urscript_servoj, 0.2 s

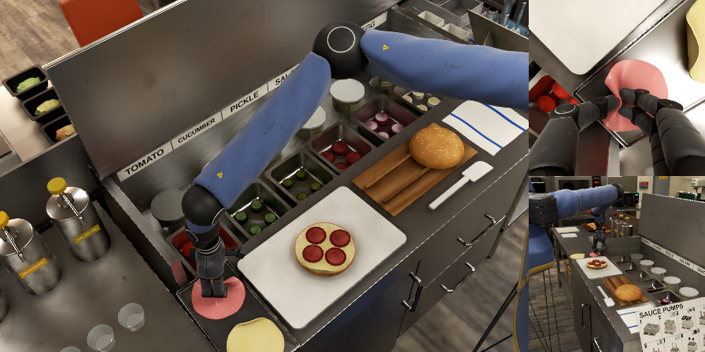R joints 96 -1 -119 73 -64 14 57, 834 151 123, 0 0 -100, -32 95 0, 0, tips 0 -9 170, 15 13 174, -15 13 174. Torso joints 785. Base. Camera 379 702 1369, 30 -57 -77, -92 -39 -7
servoj([1.6826, -0.0209, -2.0764, 1.2676, -1.1150, 0.2492, 0.9944])
rq_move(255)
set_thumb([0.000, -0.009, 0.170])
set_index([0.015, 0.013, 0.174])
set_middle([-0.015, 0.013, 0.174])
set_torso([0.785])
set_base([0.000, 0.000, 0.0000])

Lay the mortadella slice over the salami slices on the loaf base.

servoj([1.6816, -0.0257, -2.0755, 1.2654, -1.1172, 0.2486, 0.9971])
set_thumb([0.000, -0.004, 0.169])
set_index([0.015, 0.007, 0.173])
set_middle([-0.015, 0.006, 0.173])
set_base([0.000, 0.000, -0.0001])
